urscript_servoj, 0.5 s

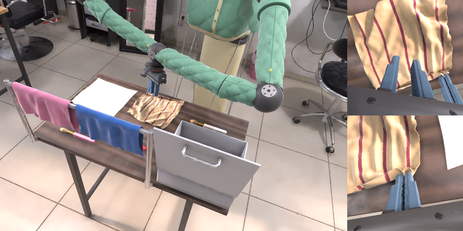R joints 69 43 -124 132 5 -71 100, 489 -104 782, 55 17 -82, 28 -96 -1, 2. L joints 60 29 -88 119 53 -94 74, 565 -14 867, 12 6 -99, -26 -96 -9, 20. Torso joints 781. Camera 1330 587 1653, -62 -38 -69, -60 80 10
servoj([1.1971, 0.7485, -2.1615, 2.3103, 0.0923, -1.2458, 1.7519]) # right
rq_move(250) # right
servoj([1.0450, 0.5115, -1.5437, 2.0832, 0.9308, -1.6461, 1.2862]) # left
rq_move(209) # left
set_torso([0.781])

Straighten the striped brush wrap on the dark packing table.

servoj([1.1985, 0.7486, -2.1609, 2.3125, 0.0946, -1.2479, 1.7514]) # right
rq_move(247) # right
servoj([1.0084, 0.4355, -1.4519, 1.9176, 0.9993, -1.6312, 1.4855]) # left
set_torso([0.780])
